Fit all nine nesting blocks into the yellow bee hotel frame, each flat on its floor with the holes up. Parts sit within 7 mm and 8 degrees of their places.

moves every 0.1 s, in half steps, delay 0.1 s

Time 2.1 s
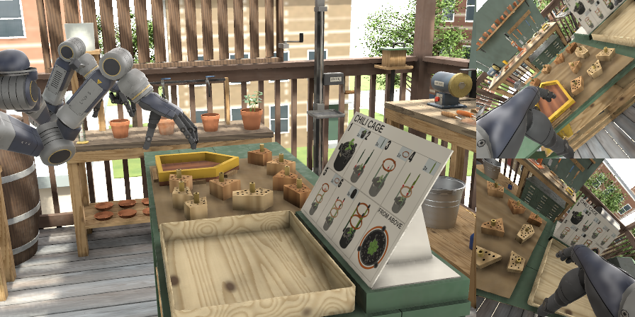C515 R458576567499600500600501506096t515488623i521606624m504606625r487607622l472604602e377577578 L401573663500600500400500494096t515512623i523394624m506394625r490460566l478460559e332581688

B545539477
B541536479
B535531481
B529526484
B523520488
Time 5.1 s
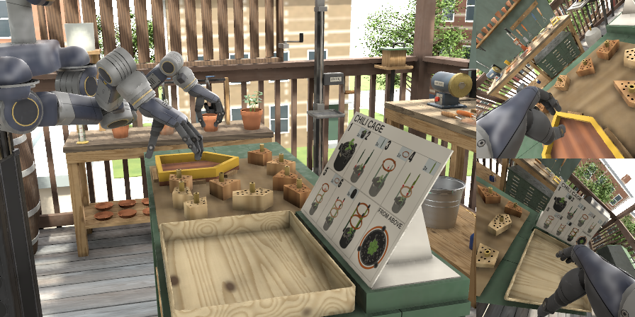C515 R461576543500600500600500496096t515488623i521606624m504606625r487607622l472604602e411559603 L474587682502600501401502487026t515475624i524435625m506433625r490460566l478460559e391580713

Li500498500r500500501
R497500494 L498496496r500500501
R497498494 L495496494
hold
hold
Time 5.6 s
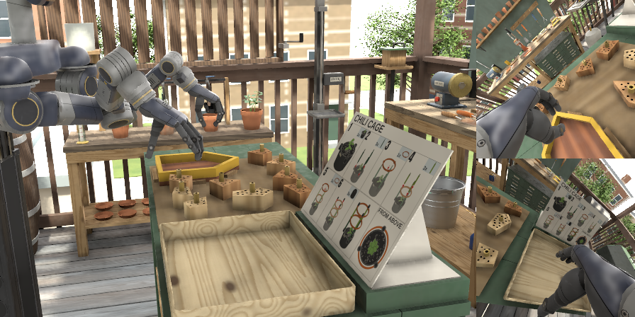C515 R461576543500600500600500496096t515488623i521606624m504606625r487607622l472604602e412560603 L474587682502600501401502487024t515473624i524434625m506434625r490460566l479461559e391580713

hold
R493500489500502500500 L494498499502500496500
R489500477500504500500 L490498497501500490500
R484500462500508500500 L484498498504500481500
R478500446500512498500e528488479 L475500497505498475500
R474498433500514498500e532464480 L471500497507496469500
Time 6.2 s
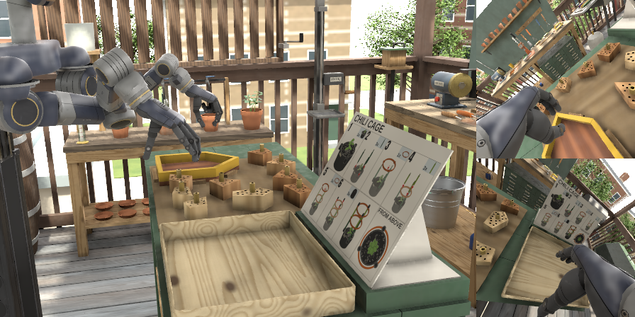C515 R459576538499600499600501493096t515488623i521606624m504606625r487607622l472604602e414559601 L472587682510599502401510487024t515473625i524433625m506434625r490460566l479461559e387583712

R471498423500514498500e541456471 L468500498506496463500
R469500419498516498500e546470459 L465500496506498461500
R469500421498516500500e547482450 L467500496506498463500
R471500425500516500500 L470500497506498465500
R474500429500514498500 L471502497506498467500
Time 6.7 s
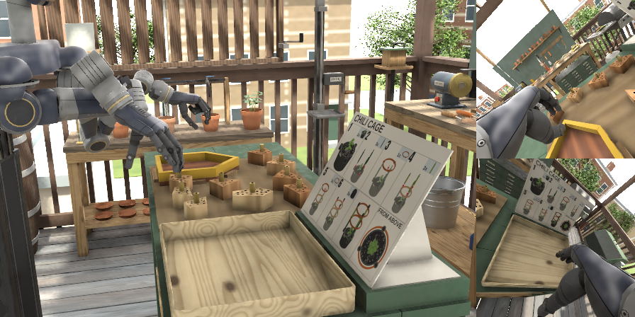C515 R452576518501600499598499479096t515488623i521606624m504606625r487607622l472604602e426551591 L465587682542590508411543486024t515473625i524433625m506434625r490460566l479461559e365602698

R475502436500512498500 L473502497505498469500
R477500444498512500500e527486457 L476498499505498471500e436530401
R480498448498512500500 L478498501505498473500e430500434
R477498444500512498500 L476502503503498473500e412476454
R475500436500512498500 L474504501503498470500
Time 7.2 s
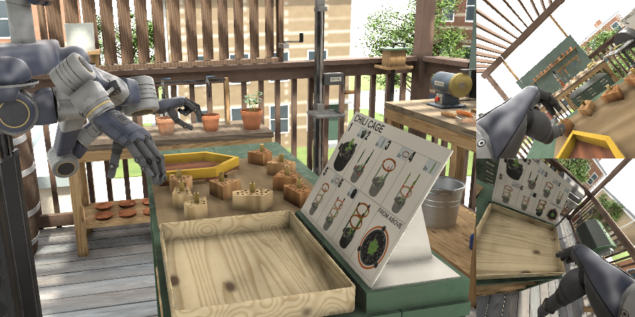C515 R446576501501600498594498467096t515488623i521606624m504606625r487607622l472604602e436547577 L460586682566574514427567487025t515473625i524433625m506434625r490460566l479461559e345614669

R472500429500514498500 L471504497502498468500
R469500423500516498500 L475504497503500470500
R471500423498518500500 L480504498503500475500
R471500423498516500500e514488426 L486502500502500484500
R469500423500516498500e512484428 L496500500
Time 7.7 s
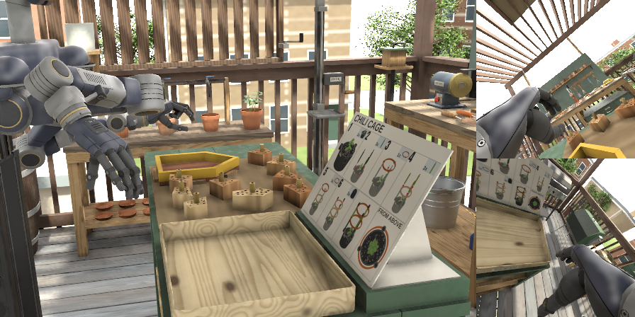C515 R439576484503600498589497455096t515488623i521606624m504606625r487607622l472604602e443544558 L455586682582555517446584489025t515473625i524433625m506434625r490460566l479461559e324602661

R469498423500516498500e505486425 L510498501498500500500
R469500423500516498500e504496429 L526498501497498508500
R471500423498516498500e498496430 L545500503494498515500
R474500431498516498500e495496440 L557502504494498519500
R478498446500512498500e495494452 L563506505494496521500
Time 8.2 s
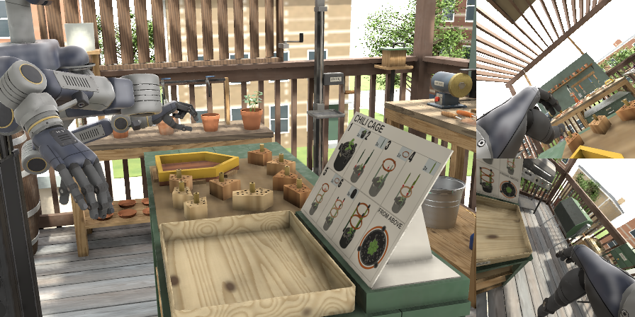C515 R431577460503600497581496441096t515488623i521606624m504606625r487607622l472604602e444541537 L460587682581556516446583486025t515473625i524433625m506434625r490460566l479461559e333609660

R481498458500510500500 L561506507492496521500
R487498471498506500500 L555508506492496519500
R492500485498504500500 L546510501492496517500
R493498491 L544510501494498517500
R493498493 L549510502494498517500e634476418
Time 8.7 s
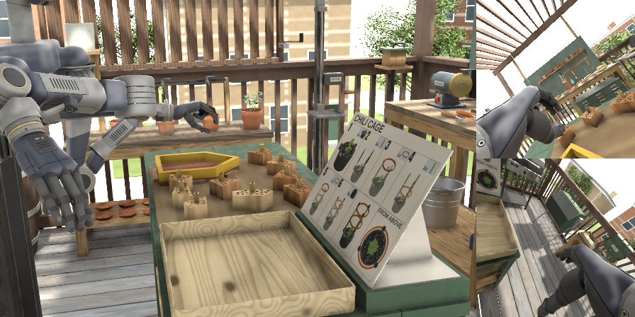C515 R427577449503600497575495435096t515488623i521606624m504606625r487607622l472604602e443540528 L475590683569571515432570479025t515473625i524433625m506434625r490460566l479461559e372623642

R496498496 L565512505492496521500e629464447
L577516507493496525500
L583516507493496527500
L583518507491494527500
L583520507491494527500
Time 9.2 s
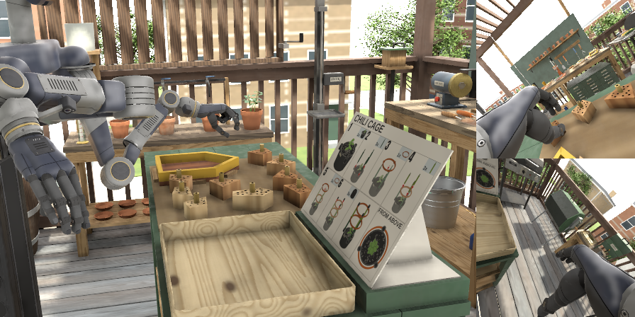C515 R427577448503600497575495434096t515488623i521606624m504606625r487607622l472604602e443540527 L494595684551585511419552473025t515473625i524433625m506434625r490460566l479461559e407612627

L583524505493494527500
L583526505493494527500
L583528507493494527500e570432512
L585530506493492527500
L581530505495492525500
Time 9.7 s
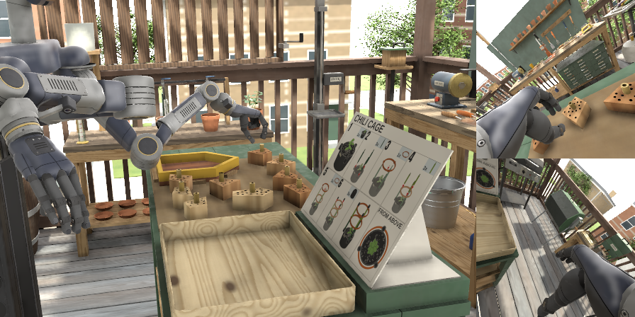C515 R427577448503600497575495434096t515488623i521606624m504606625r487607622l472604602e443540527 L516602685526597506410526466025t515473625i524433625m506434625r490460566l479461559e429595628

L569528504495494523500
L555522504496496517500
L538516502497498510500
L522512499499498506500
hold
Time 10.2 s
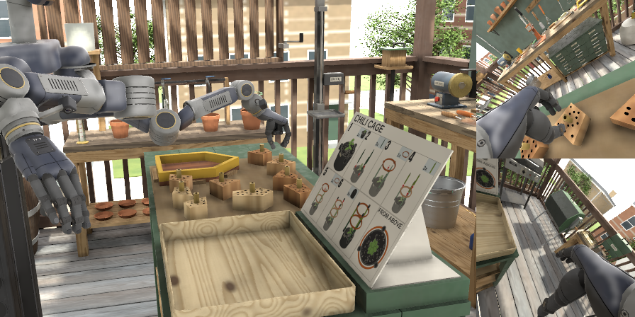C515 R427577448503600497575495434096t515488623i521606624m504606625r487607622l472604602e443540526 L533609686505600502408506461025t515473625i524433625m506434625r490460566l479461559e441579638

hold
hold
hold
hold
R498498502 L498500502
R498498504 L498502504
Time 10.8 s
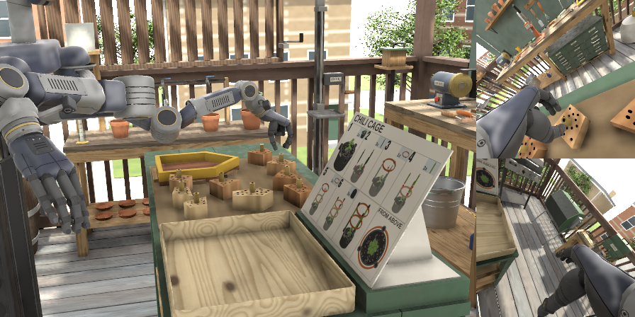C515 R427577448503600497575495434096t515488623i521606624m504606625r487607622l472604602e443540526 L534610686505600502408505460025t515473625i524433625m506434625r490460566l479461559e442579639

hold
hold
L496498500
hold
hold
Le496512519
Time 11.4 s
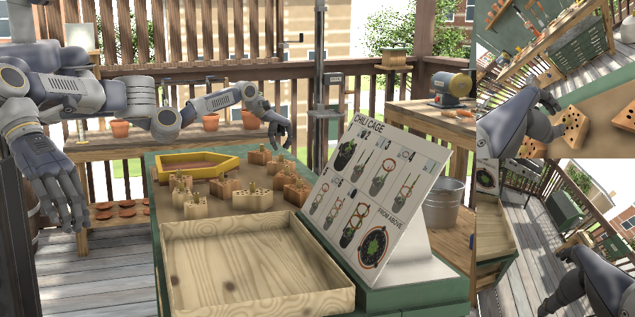C515 R427577449503600497575495434096t515488623i521606624m504606625r487607622l472604602e443540527 L534610686505600502408505460025t515473625i524433625m506434625r490460566l479461559e442579640

Le493520531
Le492520533
Le494516533
Le494512533
Le493510529
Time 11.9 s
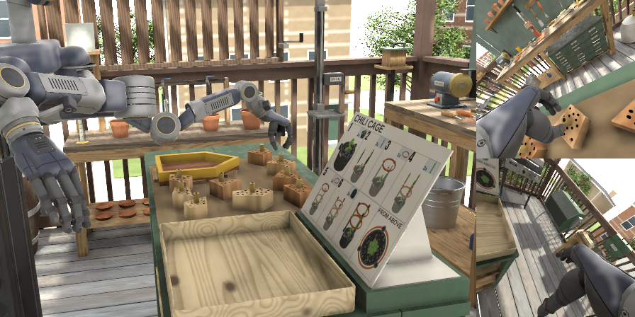C515 R427576449503600497575495434096t515488623i521606624m504606625r487607622l472604602e443540527 L534610686505600502408505460025t515473625i524433625m506434625r490460566l479461559e440583646

hold
hold
hold
L500510500
L500522500
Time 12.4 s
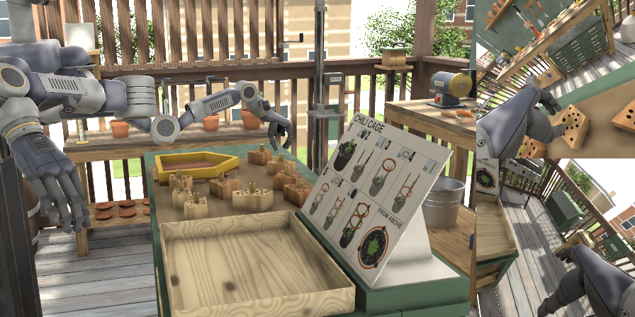C515 R427577449503600497575495434096t515488623i521606624m504606625r487607622l472604602e443540527 L534610686505600502408505460025t515473625i524433625m506434625r490460566l479461559e439585650

L498532500498500500500
L498534500t500495500i500503500m501504500
L498528500t500494500i500504500m501505500
L498516500i500504500m500505500
L496506500t500495500i500504500m500506500
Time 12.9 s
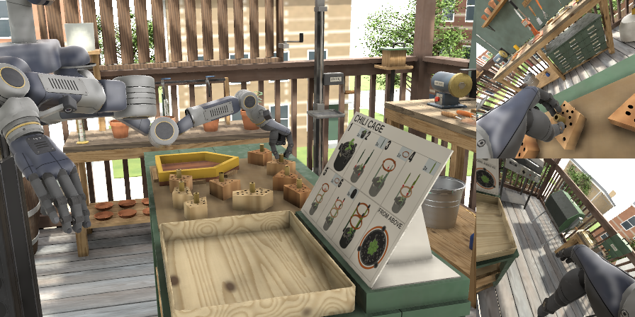C515 R427576449503600497575495434096t515488623i521606624m504606625r487607622l472604602e443540527 L535618686504600501408505461018t515469625i524436625m507437625r490460566l479461559e437587650

Lt500495500i500504500m500505500
Lt500495500i500505500m500506500
Lt500500499i500505500m500501499
L498500500t500496499i500501500m500503499
Lt500491497i499501499m499504498r500500499l500500499
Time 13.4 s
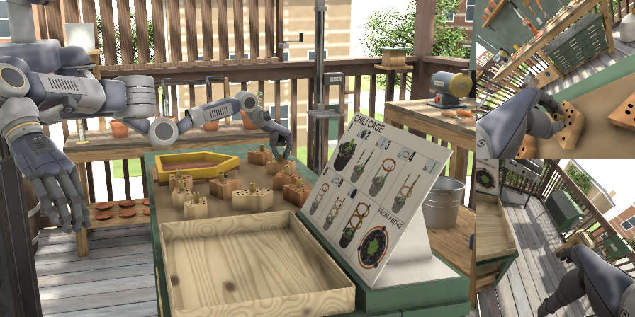C515 R427576449503600497575495434096t515488623i521606624m504606625r487607622l472604602e443540527 L535619686505600501408505460010t515467625i524442626m507442626r490460566l479461559e437588650

Lt501486496i499502498m499506497r500500497l500500497
Lt501489497m500505498
Lt501491498m500505498r500500497l501500497
L498496502r500500497
L498488502r500500497l500499498
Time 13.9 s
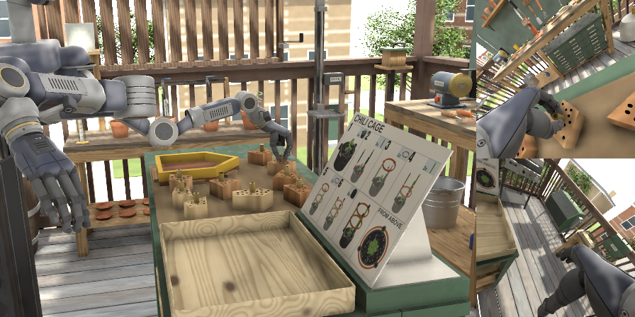C515 R427577449503600497575495434096t515488623i521606624m504606625r487607622l472604602e443540527 L535619686504600501408505460008t516464625i524441625m506442626r490460562l479460556e437588650

L494476501t500491497r500500497l500500498
L484454498500508498500
L471434497500518498500r500499498l500499498
L449428496500532500500i499504499m500506497r500499498l500499498
L429434494500546502500t500489497i499505499m500507497
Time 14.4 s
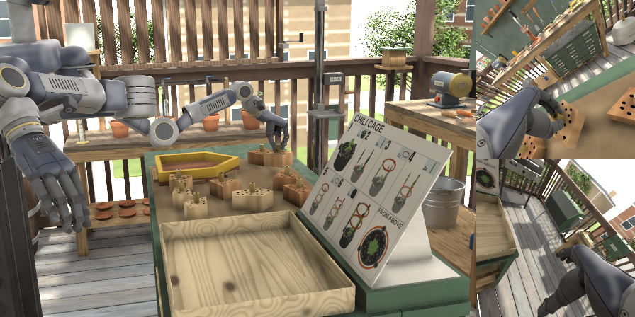C515 R427577449503600497575495434096t515488623i521606624m504606625r487607622l472604602e443540527 L531608685505600501405506469008t516464625i524441625m506442626r490460559l479459553e437588649

L409460492500560500500t500488496r500499498l500499499
L396486492500568500500l500499499
L392500492498570502500r499499499
L392500492498572502500t499488496r499498499
L392500490498572502500
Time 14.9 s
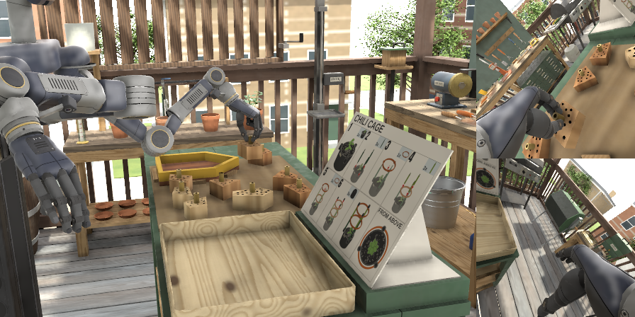C515 R427576449503600497575495434096t515488623i521606624m504606625r487607622l472604602e443540527 L505601683505600499404505527008t516464625i524441625m507442626r490458556l478458551e432595653

L398498492498568500500
L421496495500554500500e465522566
L441498497500540502500e443526597
L449504498498532504500e437518598
L453502495496530502500e443508583
